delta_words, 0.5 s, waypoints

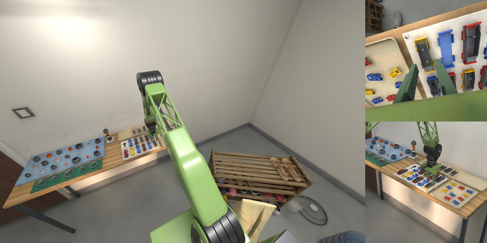R -280 888 840, 0 100 0, -89 0 -45, 38. Base. Camera 930, 0 61 79, 100 0 0

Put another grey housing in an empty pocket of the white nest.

R left 73 up 7 away 164 tipaway 0 open 4 B500500500
